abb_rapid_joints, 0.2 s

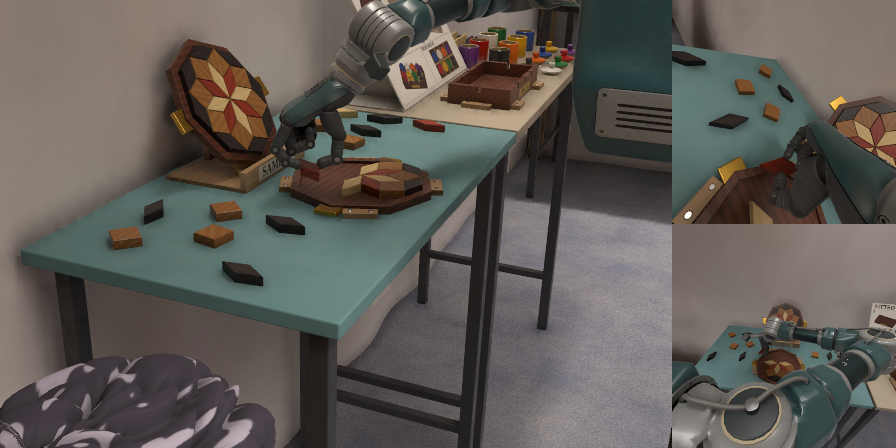R joints 83 51 -97 120 51 -55 52, 499 -64 48, -1 1 -100, 87 48 0, 12, tips 18 27 107, 18 64 108, 6 44 63, -10 42 56, -22 42 51. Torso joints 645. Base. Camera -24 1041 479, 37 -85 -39, -92 -40 1
MoveAbsJ [82.7,51.3,-96.8,120.0,51.4,-54.9,52.0], vmax, fine, tool0;
g_MoveTo 11.9;
Set_thumb [17.6,27.3,107.3];
Set_index [17.5,63.9,108.1];
Set_middle [6.5,44.5,62.8];
Set_ring [-9.7,42.0,56.3];
Set_little [-22.0,41.9,50.9];
Set_torso [645.5];
Set_base [0.0,0.0,0.0];

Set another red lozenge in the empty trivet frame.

MoveAbsJ [81.6,60.2,-96.5,123.0,51.9,-53.5,50.1], vmax, fine, tool0;
g_MoveTo 0.0;
Set_thumb [17.3,32.3,104.1];
Set_index [18.5,57.1,104.8];
Set_ring [-10.7,42.8,55.4];
Set_little [-21.6,41.9,50.8];
Set_base [0.0,0.1,0.0];
